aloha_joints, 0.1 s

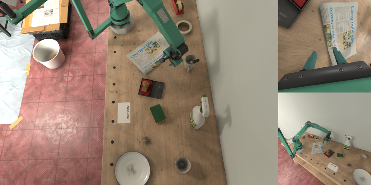R joints 6 43 81 78 -90, 467 -50 79, -38 4 -93, -92 10 38, 53. Camera 821 -550 1108, -30 21 -93, 72 69 -8
[0.106, 0.753, 1.409, 1.367, -1.571, 0.48]

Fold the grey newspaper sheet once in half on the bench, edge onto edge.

[0.105, 0.562, 1.528, 1.250, -1.571, 0.66]
